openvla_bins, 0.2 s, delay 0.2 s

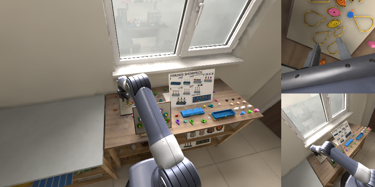R -131 69 949, 0 71 71, 83 40 -40, 40. Base. Camera 785, 0 -71 -71

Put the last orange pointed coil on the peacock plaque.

103 140 121 129 89 88 92 128 128 128
